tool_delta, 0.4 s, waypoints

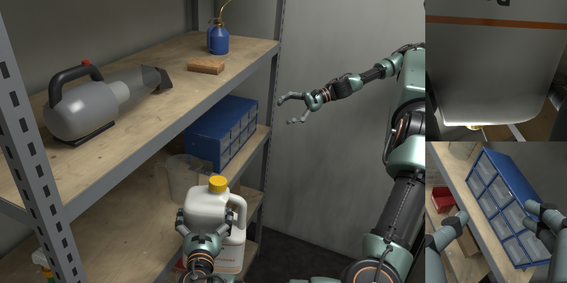R 290 584 1179, -92 36 -14, -34 -61 71, 68, tips 0 -43 146, 12 42 147, -12 42 147. L -23 611 630, 3 7 100, -100 -4 4, 105, tips 0 61 146, 12 -61 147, -12 -63 147. Camera 1741, 0 52 85, 100 0 0

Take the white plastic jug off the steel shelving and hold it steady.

R473480504489481551501t500500500i500501500m500501500 L575440571519504501485t500467499i500530500m500530501
